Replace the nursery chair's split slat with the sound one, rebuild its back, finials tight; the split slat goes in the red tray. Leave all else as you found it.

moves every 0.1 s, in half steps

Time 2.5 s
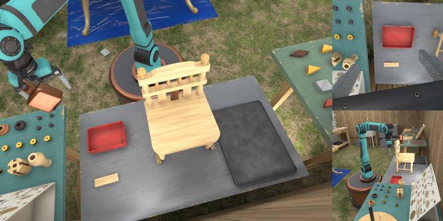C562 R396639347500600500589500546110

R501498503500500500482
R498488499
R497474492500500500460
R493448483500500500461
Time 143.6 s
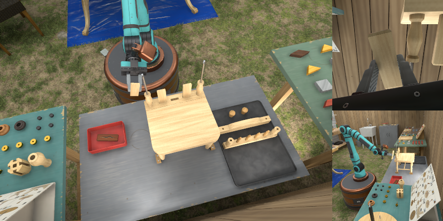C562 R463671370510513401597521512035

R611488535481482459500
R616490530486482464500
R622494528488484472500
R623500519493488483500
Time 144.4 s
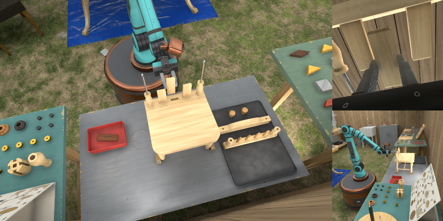C562 R500673372522500402598500522035

R526522464
R511514476
hold
hold
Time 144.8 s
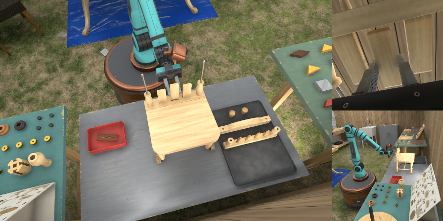C562 R503676368522500402598500522035

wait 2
R498500502
R498504502
R498508502
R498510500
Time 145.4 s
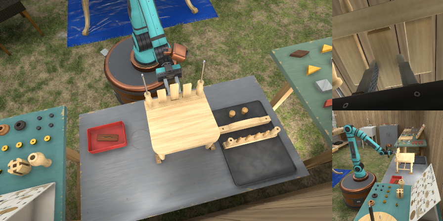C562 R503677368522500402598500522035

R498510500
R498510502
R498508502
R498510502
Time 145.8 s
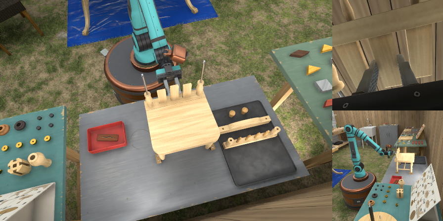C562 R503679368522500402598500522035

R498508500
R498508502
R498508502
R498508502
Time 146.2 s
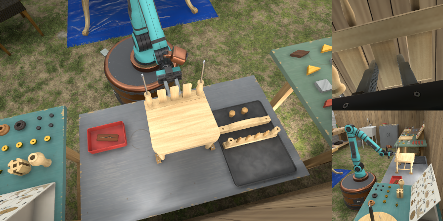C562 R503681368522500402598500522035

R498510502
R498510502
hold
R498512500
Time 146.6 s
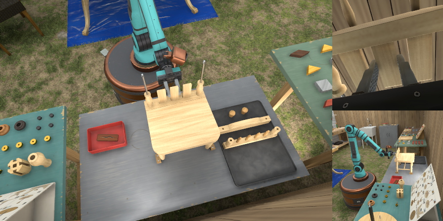C562 R503682368522499402598500522035

R498498500502500500500
hold
hold
hold
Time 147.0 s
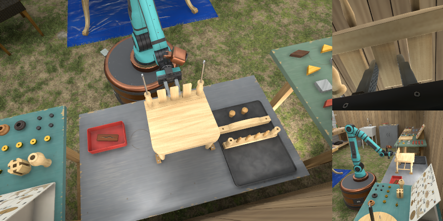C562 R503682368522500402598500522035

hold
hold
R498498502500500500510
R498498502500500500508
hold
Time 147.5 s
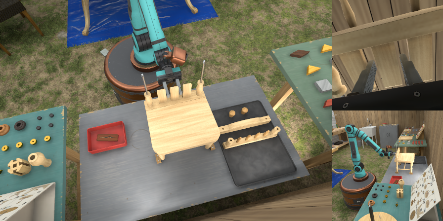C562 R503682368522500402598500522043

hold
hold
hold
hold
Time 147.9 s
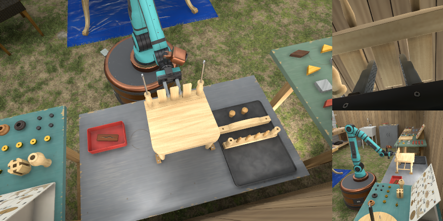C562 R503682368522500402598500522043

hold
R498474500
R498448500
R498410502500500500500
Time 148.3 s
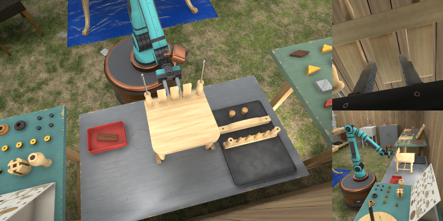C562 R503677368522500402598500522043

R499384504
R501366504
R500358502
R502358502498496502500
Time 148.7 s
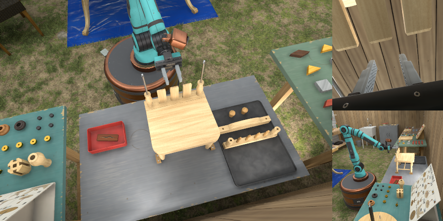C562 R503655368522500402598500522043

R505358505497494506500
R520362512496486515500
R538368520494480521500
R567388530496474526500
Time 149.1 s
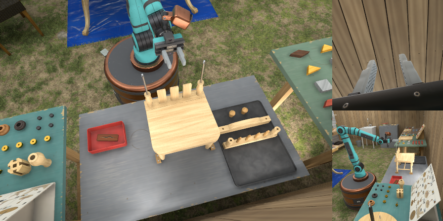C562 R507632370530500405595509530043

R590406539498472528500
R613432546499470532500
R623452549501468532500
R624474540506470536500
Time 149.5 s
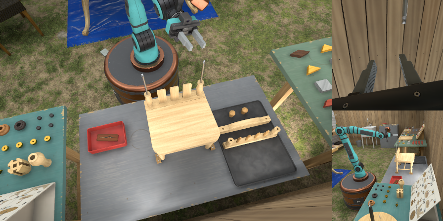C562 R526620377545507411585526546043

R618488527508472537500
R610504509512476538500
R603516496517480540500
R593528480520482539500
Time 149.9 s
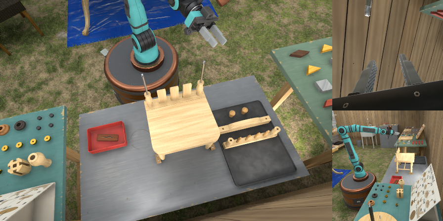C562 R544621378553526419570541559043

R587534468519484540500
R579542453520484539500
R575546445520484539500
R572550436521484540500
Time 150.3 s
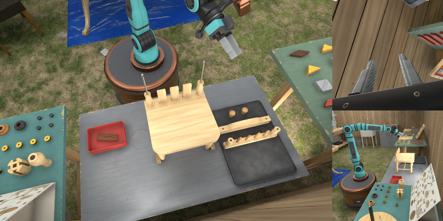C562 R558629370551547428554548570043

R569552436521484540503
R568552434521484539500
R566550436521482539500
R563548439521482537500
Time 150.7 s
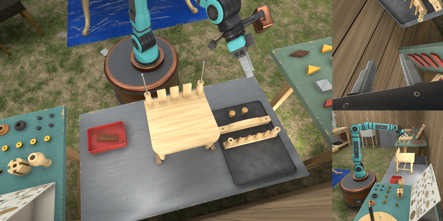C562 R570638358544567440534549580046

R560546443524482536500
R558544444526482535500
R556542446526482535500
R556544446526480535500
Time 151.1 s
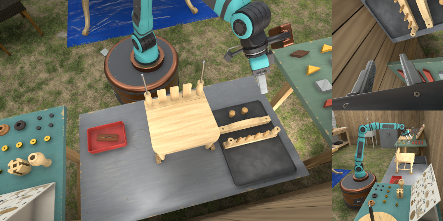C562 R580646348533583456515541590046

R555544448526480533500
R551548453527480531500
R545552457527480531500
R538556465527480531500
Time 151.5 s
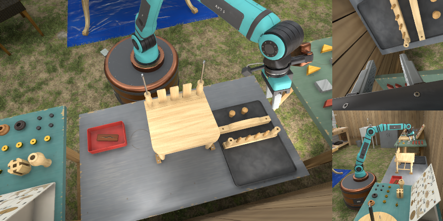C562 R589655339520594474497527596046

R532560471530478530500
R524564481530480529500
R517568487531480527500
R511582491526484523500
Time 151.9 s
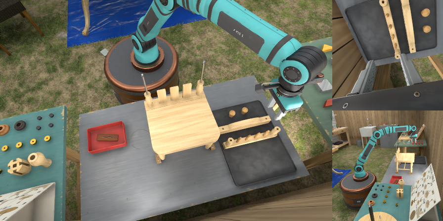C562 R593667335505600493482508598046

R508598494520490516500
R503616497
R500626500
R500626502
